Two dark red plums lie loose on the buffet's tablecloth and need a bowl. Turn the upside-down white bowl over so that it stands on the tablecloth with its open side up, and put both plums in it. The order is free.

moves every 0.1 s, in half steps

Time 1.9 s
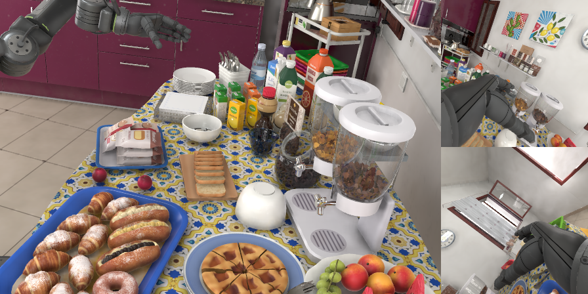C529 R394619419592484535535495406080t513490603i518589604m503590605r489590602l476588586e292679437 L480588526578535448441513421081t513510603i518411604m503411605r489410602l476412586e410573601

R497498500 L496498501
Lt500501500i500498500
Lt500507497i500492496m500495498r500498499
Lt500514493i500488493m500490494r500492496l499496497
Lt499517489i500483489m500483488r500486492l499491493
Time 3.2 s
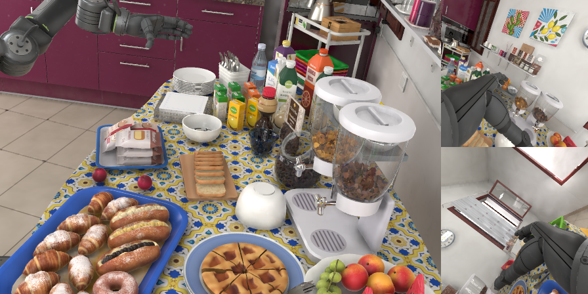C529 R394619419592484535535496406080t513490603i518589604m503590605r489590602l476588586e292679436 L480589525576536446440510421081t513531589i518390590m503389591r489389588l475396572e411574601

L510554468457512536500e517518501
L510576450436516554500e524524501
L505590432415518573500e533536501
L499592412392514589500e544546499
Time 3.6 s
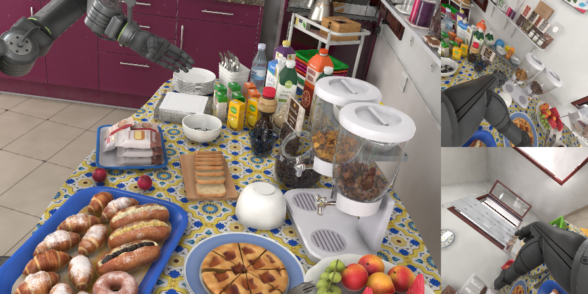C529 R394619419592484535535496406080t513490603i518589604m503590605r489590602l476588586e292679436 L482602515559533426438461432081t513531589i518390589m503389591r489389588l475396571e415578601

L490582396369508606500e548554498
L488560384350498620500e552560493
L495528383334486636500e553566489
L517498394325472649500e558570479
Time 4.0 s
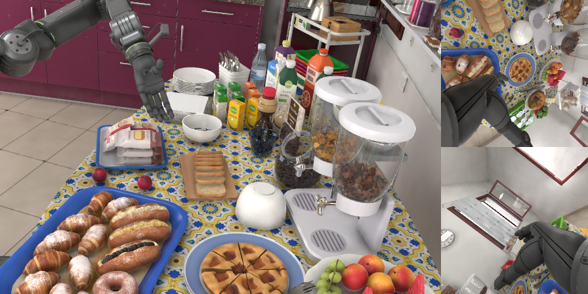C529 R394619419592484535535496406080t513490603i518589604m503590605r489590602l476588586e292679436 L481611496550497414493400499081t513531589i518390589m503389591r489389588l475396571e423588600

L551474415318458660500e560576475
L592470445318446668500e559580471
L632484479319434670500e558580464
L663518516326422666500
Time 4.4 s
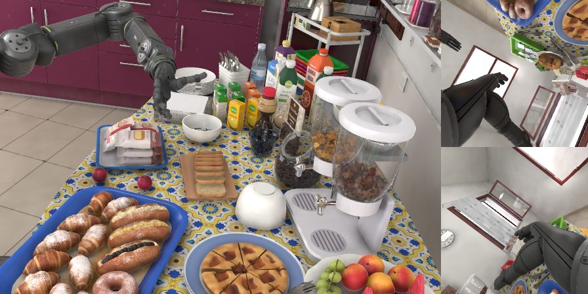C529 R394619419592484535535496406080t513490603i518589604m503590605r489590602l476588586e292679436 L498607488586488450547479586081t513531589i518390589m503389591r489389588l475396571e433600595

L676564547335412658500
R496500501 L667614573349404647500
L643654588366398632500
L607680595384394617500
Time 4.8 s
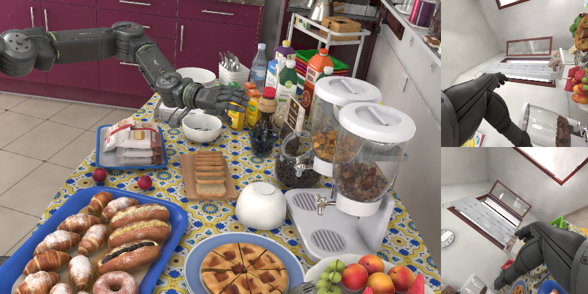C529 R394619419592484535535496406080t513490603i518589604m503590605r489590602l476588586e292679437 L526627500589544489475569568081t513531589i518390589m503389591r489389588l475396571e442611587

L566688593405394599500e534554447
L530680585425400582500e527546451
L501658572445410565500e522536455
L487628559462424551500e517530462
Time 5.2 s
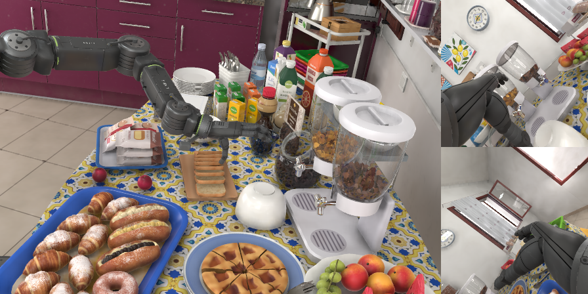C529 R394619419592484535535496406080t513490603i518589604m503590605r489590602l476588586e292679436 L531658515561579503421561507081t513531589i518390589m503389591r489389588l475396571e446619579

L479594544477442538500e514524467
L482558528487462524500e509516479
L486530514495480512500e505508488
hold
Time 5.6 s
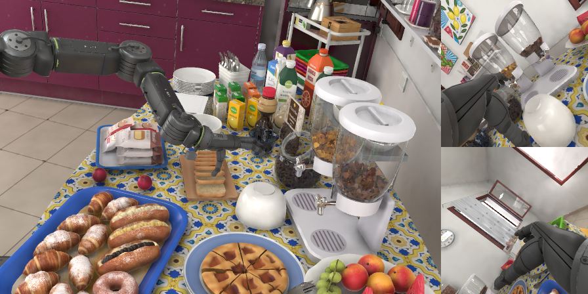C529 R394619419592484535535496406080t513490603i518589604m503590605r489590602l476588586e292679437 L529668519548587508414549485081t513531589i518390589m503389591r489389588l475396571e448622575

hold
hold
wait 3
L496494501
hold
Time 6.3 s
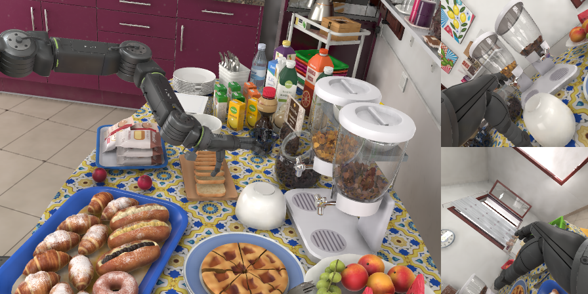C529 R394619419592484535535496406080t513490603i518589604m503590605r489590602l476588586e292679437 L528668520548587509414549485081t513531589i518390589m503389591r489389588l475396571e448622575

hold
hold
hold
L504506499498494501500
L514518498500488503500
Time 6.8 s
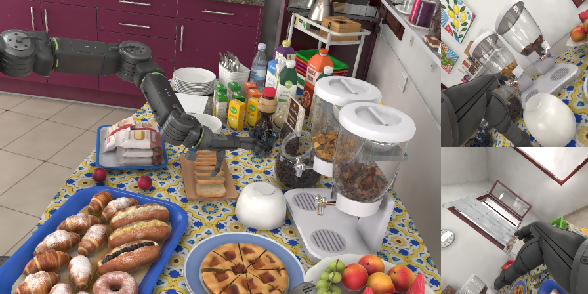C529 R394619419592484535535496406080t513490603i518589604m503590605r489590602l476588586e292679437 L529669520547588509414548483081t513531589i518390589m503389591r489389588l475396571e448622575

L533538496498478504500
L550554494498470507500
L562568492496462508500
L564574492498460510500
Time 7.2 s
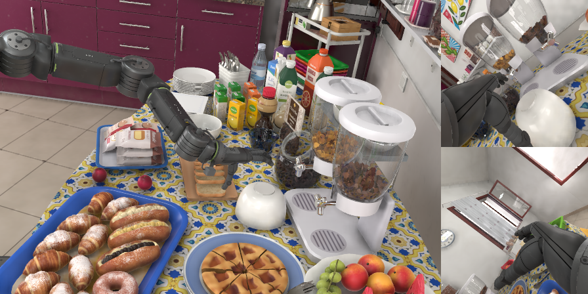C529 R394619419592484535535496406080t513490603i518589604m503590605r489590602l476588586e292679437 L537678519541590515416544468081t513531589i518390589m503389591r489389588l475396571e451629564

L556574495496464508500
L544570496495472510500
L528564499495482510500
L514556501495490510500
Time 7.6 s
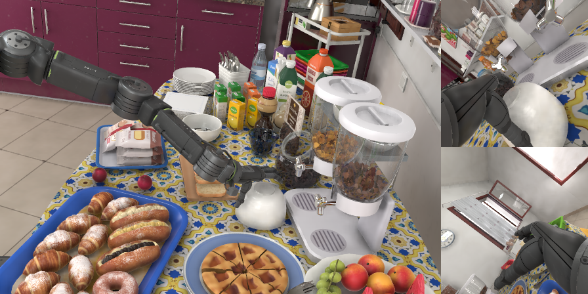C529 R394619419592484535535496406080t513490603i518589604m503590605r489590602l476588586e292679437 L545691518532593519420537454081t513531589i518390589m503389591r489389588l475396571e452637544

L496544498
L482530491497498505500
L467516483
L458506478
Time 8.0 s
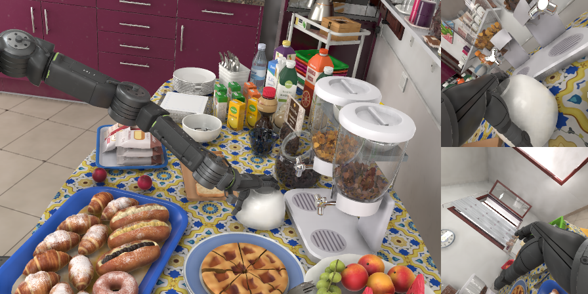C529 R394619419592484535535496406080t513490603i518589604m503590605r489590602l476588586e292679437 L542695517530594518419534452081t513531589i518387587m503386589r489388587l475396571e451639540

L454500474i500503502m500504502
L459496477498502501500i500503503m500505503
L476490487497506505500i500504503m500506503
L492484496495510510500i500504503m500506503
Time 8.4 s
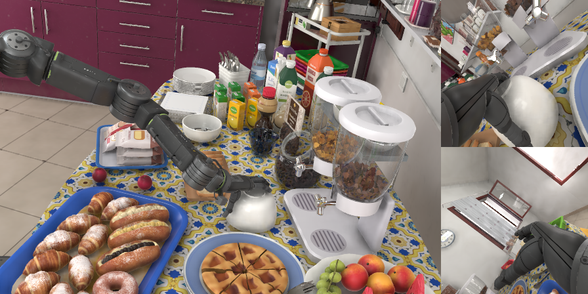C529 R394619419592484535535496406080t513490603i518589604m503590605r489590602l476588586e292679437 L537695514529594517418533453081t513531589i518389589m503388590r489389588l475396571e451640545

L502484506491516518500
L506486508488520526500m501504502e508474522
L509488508486524533500i500500501m501503502
L511490507484526537500i500499499
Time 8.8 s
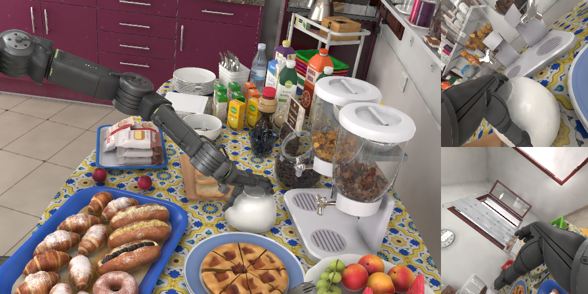C529 R394619419592484535535496406080t513490603i518589604m503590605r489590602l476588586e292679437 L538693514516598508409518462081t513531589i518391590m503391591r489389588l474396571e452636549

L511494507484526537500
L511496504486526536500
L508498504487524534500m500502501
L504498502490522532500m500501501
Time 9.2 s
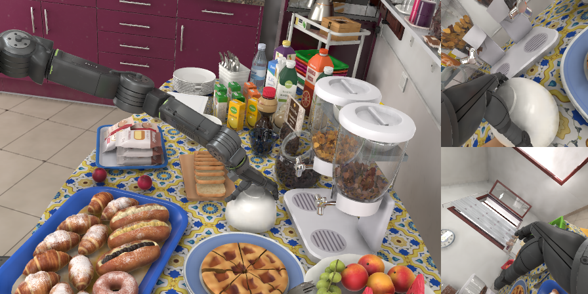C529 R394619419592484535535496406080t513490603i518589604m503590605r489590602l476588586e292679436 L540693515495600499403495475081t513531589i518390590m503391592r489389588l474396571e453634546

L492504499491514526500
L479510497496508520500
L472516495496504514500m501502501
L469518495498502513500
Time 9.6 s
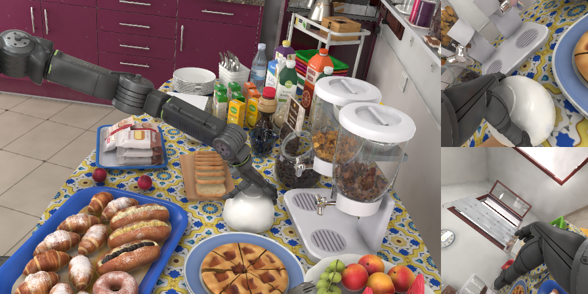C529 R394619419592484535535496406080t513490603i518589604m503590605r489590602l476588586e292679437 L537694514484599496403484480081t513531589i518389588m503387589r489389587l474395571e453633542

L473518496499500511500m501505503
L480510498m501504502
L486506499m501505503
L490506501500500503500i499502502
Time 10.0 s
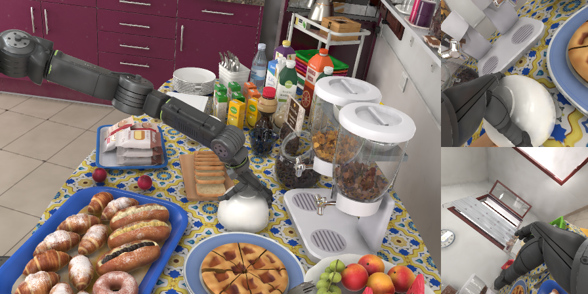C529 R394619419592484535535496406080t513490603i518589604m503590605r489590602l476588586e292679437 L534696514481598496404480480081t513531588i518388588m504387589r489388587l474395571e453634543

Lm500507504
Li499503503
Lm500508504
Lt499500501i499504503m500508505
L493506501500498500500i499504503m500509505
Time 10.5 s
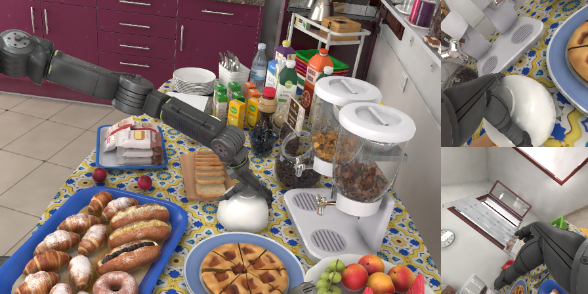C529 R394619419592484535535496406080t513490603i518589604m503590605r489590602l476588586e292679437 L534696514480598496404480481081t513532589i518388589m503387589r489388587l474395571e453634543

L492508499502498496500i499505503r501502501
L490508501502498490500t498499500i499505503
L489508499504500486500t499499500i499505503m501510505
L485506497504500480500i499504503
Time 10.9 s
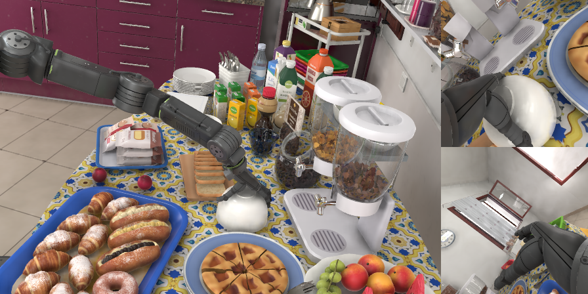C529 R394619419592484535535496406080t513490603i518589604m503590605r489590602l476588586e292679436 L534696514485599497403484480081t513532589i518390589m503388590r490389588l474395571e453634547

L482502497506500474500m501510505
L479500497507502468500
L478498495507504465500r500501501
L475498495507506462500i498505504m501511506
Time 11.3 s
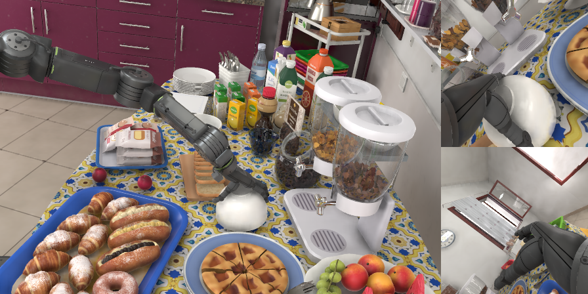C529 R394619419592484535535496406080t513490603i518589604m503590605r489590602l476588586e292679436 L532693513501600500402501481081t514532588i518389589m503388590r490389587l474395571e452634556

L472496492506510461500t497499501
L469494492506514458500m501512505
L467492492505518456500t496499501
L464492491506520455500t495499501i499506503
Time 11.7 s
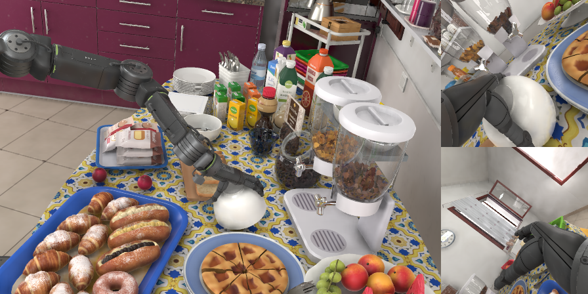C529 R394619419592484535535496406080t513490603i518589604m503590605r489590602l476588586e292679436 L528690512523597503403523488081t515531589i518389590m503388591r490389588l474395571e450633564

L462492493504520455500m501512505
L462492496502520453500
L462494498500518453500t495499500m501513505
L462496498500516453500
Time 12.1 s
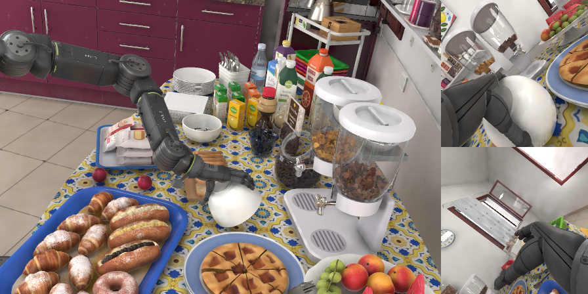C529 R394619419592484535535496406080t513490603i518589604m503590605r489590602l476588586e292679436 L523688511547588501412547498081t513531589i518390590m503388591r490389588l474395571e448632571

L463498500501514455500t495499500i498505503
L467500499500512460500
L476502499500510469500m502513504
L484502500497508479500
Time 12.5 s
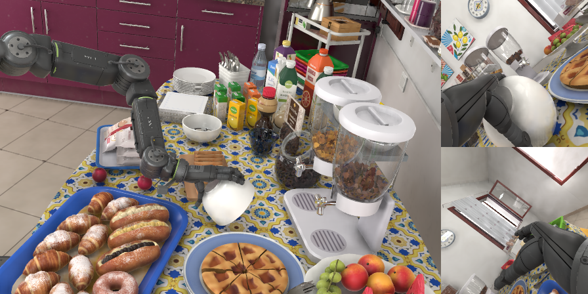C529 R394619419592484535535496406080t513490603i518589604m503590605r489590602l476588586e292679436 L518687510564577498423564504081t513531589i518390590m503389591r490389588l474395571e446633574

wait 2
Lr500500499
Li499504503
L500502500m502514505
hold
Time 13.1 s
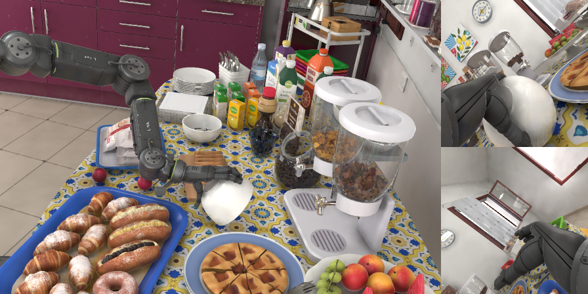C529 R394619419592484535535496406080t513490603i518589604m503590605r489590602l476588586e292679436 L518687510566575496425566504081t513531589i518390590m503389590r490389587l474395571e446633574

L500502500499502493500r500500501
L501504502500502487500e502502493
L501506502497500479500
L507506502499500472500
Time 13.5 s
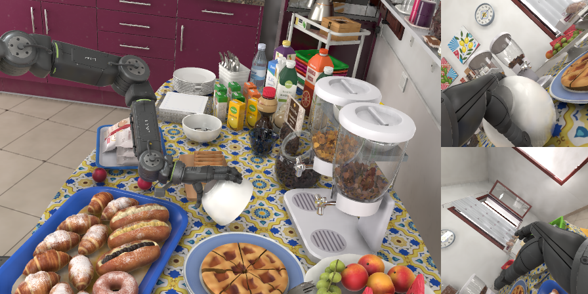C529 R394619419592484535535496406080t513490603i518589604m503590605r489590602l476588586e292679437 L518687510570572496428570504081t513531589i518390590m503389590r490389588l474395571e446633573

L518508500498500470500
L534506500499502474500
L553504497
L567502498498502491500i498503502
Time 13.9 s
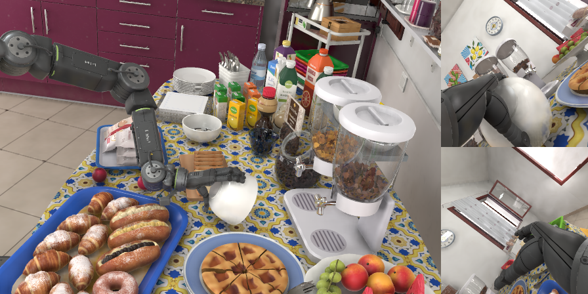C529 R394619419592484535535496406080t513490603i518589604m503590605r489590602l476588586e292679437 L523687510579561496439579504081t511531589i518391591m504389590r490389587l474395571e446638569

L574504497t498499500
L580504495t500499500m501514505
L580502495i498502501
L577502495t501499501
